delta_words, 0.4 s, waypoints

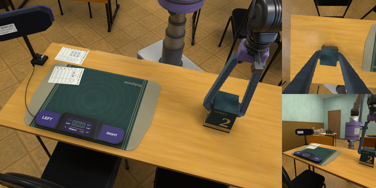R 332 751 516, 0 100 1, -95 0 30, 94. Camera 846, 1 80 61, 100 -1 0

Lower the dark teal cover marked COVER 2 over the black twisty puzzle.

R down 4 tipaway 0 close 3
